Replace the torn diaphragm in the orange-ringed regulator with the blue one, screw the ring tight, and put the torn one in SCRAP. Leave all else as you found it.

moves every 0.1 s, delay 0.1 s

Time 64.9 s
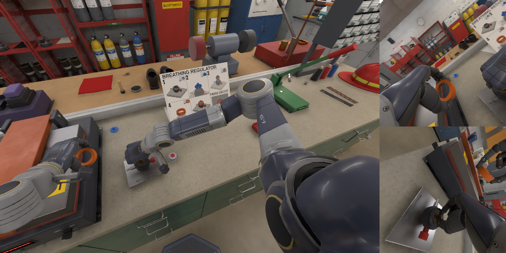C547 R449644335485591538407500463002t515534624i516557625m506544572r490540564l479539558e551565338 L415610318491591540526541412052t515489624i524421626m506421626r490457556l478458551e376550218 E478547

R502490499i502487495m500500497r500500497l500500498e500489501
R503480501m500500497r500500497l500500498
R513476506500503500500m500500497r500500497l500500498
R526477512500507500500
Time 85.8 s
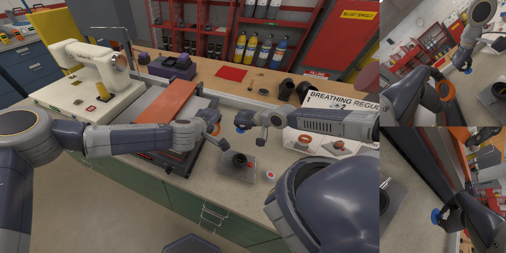C547 R565633372523590538414500552001t515536623i516559625m507545563r489542556l478542551e615544288 L525609350522591534455541421052t515489624i523421625m507421626r490457556l478458551e426556294 E478547

R488499502500498500500 L490500499500498500500 B500499490
R486500503500498500500 L488500500500498500500 B499498489
R485500503500498500500 L487499500500498500500 B499498489
R485499503500497500500 L487499499501497500500e492499497 B500498488
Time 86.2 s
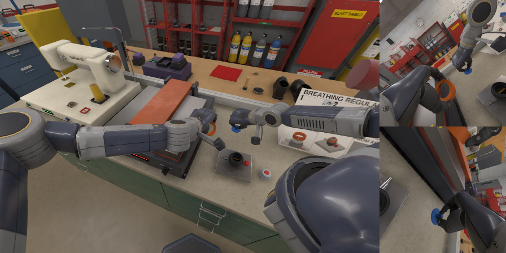C547 R560633374521590538413500549001t515536623i516559625m507545563r489542556l478542551e613545292 L521609351521591535457541419052t515489624i523421625m507421626r490457556l478458551e423556293 E478547

R483498503500497500500 L486499499501497500500t499480497e493499497 B500498486
R482499503501497500500 L484500500500497500500e491497496 B499498485
R481499503501497500500 L483500500500497500500e489498495 B499498485
R479499503500497500500 L483499498500497500500 B499498484
